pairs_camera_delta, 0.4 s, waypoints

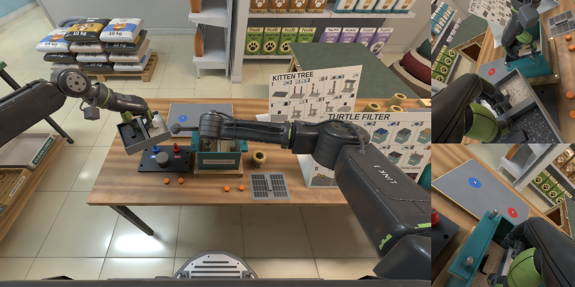R -26 -6 703, 0 61 79, 0 -79 61, 29, tips 15 16 124, 15 77 125, 6 43 75, -10 40 66, -22 39 59. L -242 -53 609, 0 62 78, -87 39 -31, 7, tips 14 -35 124, 23 -57 125, 6 -57 125, -10 -43 56, -22 -42 51. Base. Head 0 52. Camera 681, 0 -61 -79

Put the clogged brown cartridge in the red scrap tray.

R: position x=+0 y=+26 z=+33 rotation rx=+0.1 ry=+0.0 rz=+0.1 grip=+1 thumb thumb_x=+0 thumb_y=+0 thumb_z=+0 index index_x=+0 index_y=+0 index_z=+0 middle middle_x=+0 middle_y=+0 middle_z=+0 ring ring_x=+0 ring_y=+0 ring_z=+0 little little_x=+0 little_y=+0 little_z=+0 | L: position x=+0 y=+0 z=-1 grip=-7 thumb thumb_x=+1 thumb_y=-19 thumb_z=-7 index index_x=-1 index_y=+9 index_z=-3 middle middle_x=+0 middle_y=+10 middle_z=-4 ring ring_x=+0 ring_y=+0 ring_z=+0 little little_x=+0 little_y=+0 little_z=+0 | base forward=+0 left=+0 turn_left=+0.0
